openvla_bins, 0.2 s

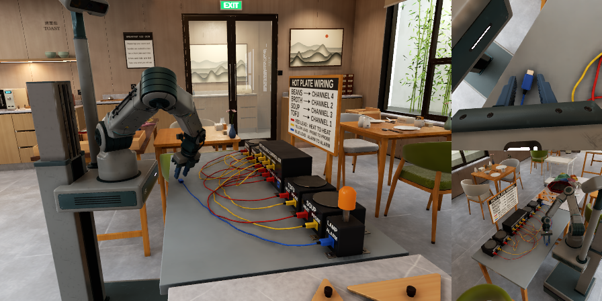R -196 104 1266, -33 77 55, 71 -18 68, 35. Base. Camera 441, -3 -97 -24

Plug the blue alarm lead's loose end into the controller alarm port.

129 137 130 128 128 128 81 128 128 128
